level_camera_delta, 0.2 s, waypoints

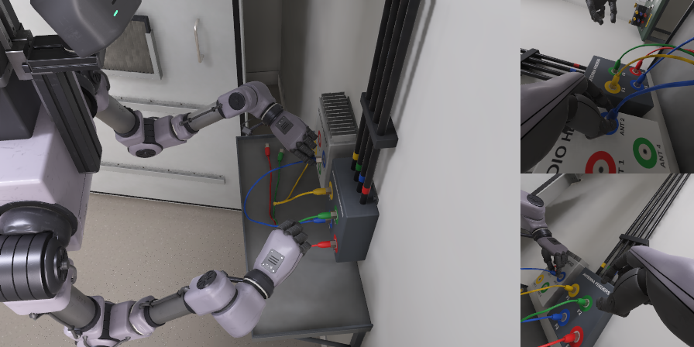R 64 937 564, 53 56 64, 30 -83 47, 13, tips 15 27 125, 22 67 126, 5 43 74, -11 40 66, -27 38 59. L 122 1001 836, 70 70 -11, -25 39 89, 2, tips 15 -35 124, 22 -60 126, 5 -45 62, -12 -43 55, -28 -41 51. Base. Camera 1211, -1 79 62, 100 1 0

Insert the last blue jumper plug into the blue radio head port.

R501500500500500500501t500500500i500499500m500500499r500500500l500500500 L510497502500500500498t503484495i499516493m500500501r500501500l500500500 B500500500
